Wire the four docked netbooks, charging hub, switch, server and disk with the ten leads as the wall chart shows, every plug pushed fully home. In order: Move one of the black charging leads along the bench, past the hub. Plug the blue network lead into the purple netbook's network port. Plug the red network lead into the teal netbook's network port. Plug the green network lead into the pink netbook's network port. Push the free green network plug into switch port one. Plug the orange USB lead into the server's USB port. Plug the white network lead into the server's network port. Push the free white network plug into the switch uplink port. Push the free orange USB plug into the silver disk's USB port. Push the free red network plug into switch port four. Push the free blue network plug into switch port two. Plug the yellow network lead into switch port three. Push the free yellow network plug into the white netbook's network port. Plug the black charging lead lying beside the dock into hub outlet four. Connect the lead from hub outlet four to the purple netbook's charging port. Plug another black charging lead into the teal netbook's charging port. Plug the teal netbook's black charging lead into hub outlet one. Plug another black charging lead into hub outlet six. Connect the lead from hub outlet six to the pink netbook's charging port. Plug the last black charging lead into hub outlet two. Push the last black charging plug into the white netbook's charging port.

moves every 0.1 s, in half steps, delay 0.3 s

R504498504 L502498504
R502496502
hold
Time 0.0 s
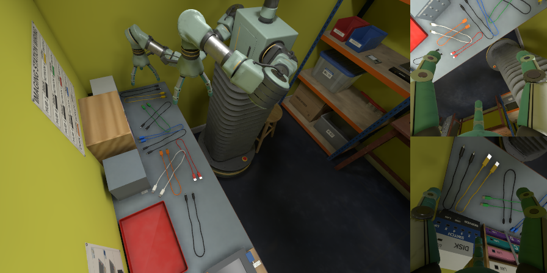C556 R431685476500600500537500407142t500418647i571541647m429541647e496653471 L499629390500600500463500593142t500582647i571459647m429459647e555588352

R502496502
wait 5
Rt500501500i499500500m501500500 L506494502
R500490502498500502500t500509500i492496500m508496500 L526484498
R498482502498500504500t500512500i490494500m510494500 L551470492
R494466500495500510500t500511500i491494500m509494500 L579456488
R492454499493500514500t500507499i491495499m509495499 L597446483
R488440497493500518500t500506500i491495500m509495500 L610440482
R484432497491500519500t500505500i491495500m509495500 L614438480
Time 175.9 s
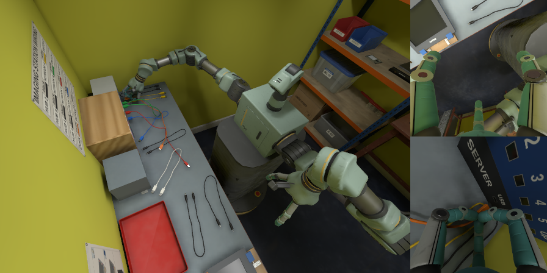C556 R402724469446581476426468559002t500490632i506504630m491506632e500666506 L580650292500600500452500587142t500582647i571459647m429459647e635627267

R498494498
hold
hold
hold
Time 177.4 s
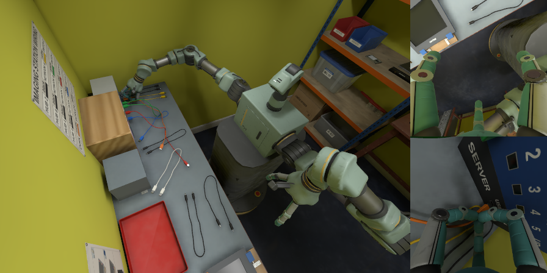C556 R400723468445580477424464554002t500490632i506504630m491506632e499665505 L580650292500600500452500587142t500582647i571459647m429459647e635627267

R498500502
R498500502
R498498500
R496496498
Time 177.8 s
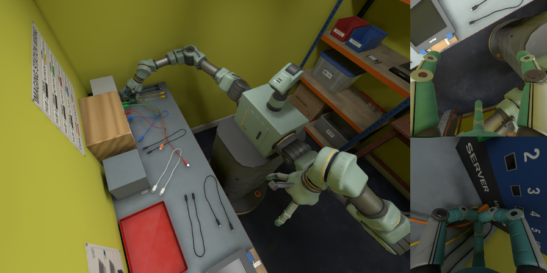C556 R399724468445580476424464554002t500490632i506504630m491506632e498665504 L580650292500600500452500587142t500582647i571459647m429459647e635627267

R496494496
R496494496t500504498i498499499
R496494494i498498499m505497497
R494494494t500505497i497498498m506497496
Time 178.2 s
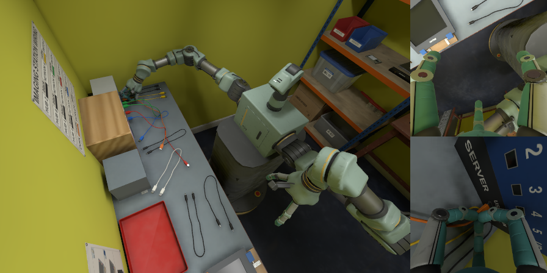C556 R399724468445580476424464554002t500490632i505504630m491506632e498665504 L580650292500600500452500587142t500582647i571459647m429459647e635627267

hold
hold
hold
hold
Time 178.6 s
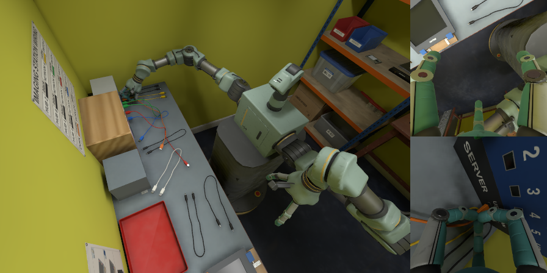C556 R399724468445580476424464554002t500490632i505503630m490505632e497665503 L580650292500600500452500587142t500582647i571459647m429459647e634627267

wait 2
R494494496
R492494493
R489494491500500502500
R487494491
R485494489
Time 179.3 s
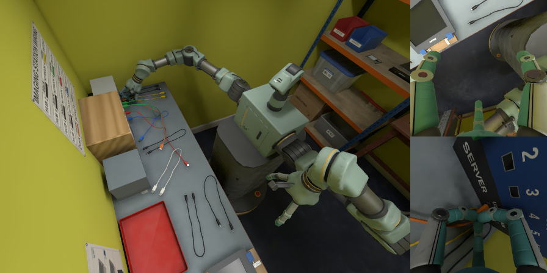C556 R398724467445580476424464554002t500490632i505503630m490505632e497664503 L580650292500600500452500587142t500582647i571459647m429459647e634627267

R483494489
R481496489
R483496491
R481496491
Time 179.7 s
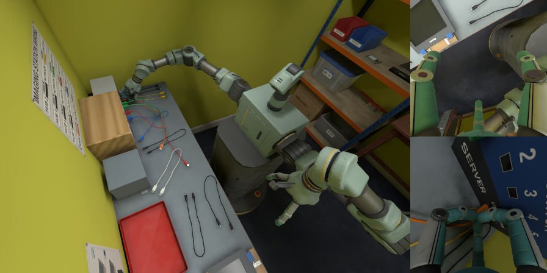C556 R398724467445580477424464554002t500490632i505503630m490504632e496664502 L580650292500600500452500587142t500582647i571459647m429459647e634627267

hold
hold
hold
R483498489500500502500
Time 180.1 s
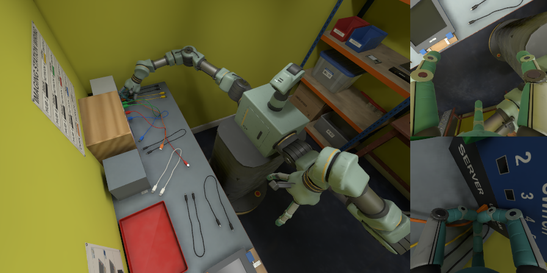C556 R397723467444579476425463554002t500489632i504502629m490504632e495664501 L581650292500600500452500588142t500582647i571459647m429459647e634627267

R483498489498500506500
R483498489497500508500
R483496489495500510500
R483496489495500512500
R483496489495500512500
